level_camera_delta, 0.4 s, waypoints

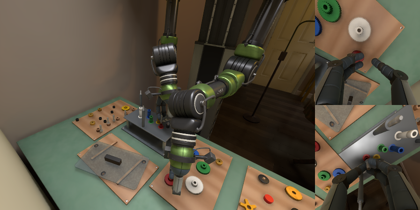R 43 346 461, -8 99 6, -41 -9 91, 0, tips 0 -8 145, 12 9 147, -12 4 145. L 76 410 239, 0 100 0, -14 0 -99, 18, tips 0 18 145, 12 -17 146, -12 -17 146. Base. Camera 459, 3 53 85, 100 -6 0

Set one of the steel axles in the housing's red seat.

R499508499499499497501t500504498i500492497m500499500 L495501522500500500501t500500500i500500500m500500500 B500500500
